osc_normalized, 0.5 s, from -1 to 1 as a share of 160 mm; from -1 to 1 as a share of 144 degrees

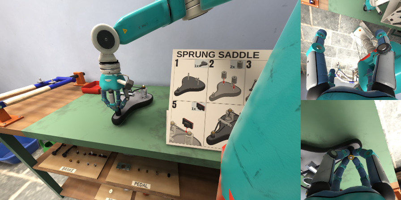R 441 -226 75, 0 1 -100, 70 71 1, 14, tips 0 -13 123, 14 0 123, 0 14 123, -14 0 123. L 420 -9 525, 0 0 -100, 0 -100 0, 126, tips 0 73 123, 73 0 123, 0 -73 123, -73 0 123. Base. Head -49 29. Camera 136 -68 276, 58 -66 -48, -75 -66 0

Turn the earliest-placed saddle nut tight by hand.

[0.002, -0.001, 0.000, 0.000, 0.000, -0.007, 1.00, 0.000, 0.033, -0.012, -0.041, 0.000, -0.016, 0.000, -0.043, -0.016, 0.045, 0.000, -0.019, 0.000, 0.000, 0.000, 0.000, 0.000, 0.000, -1.00, 0.000, 0.000, 0.000, 0.000, 0.000, 0.000, 0.000, 0.000, 0.000, 0.000, 0.000, 0.000, 0.000, 0.000, 0.000, 0.000, 0.000]
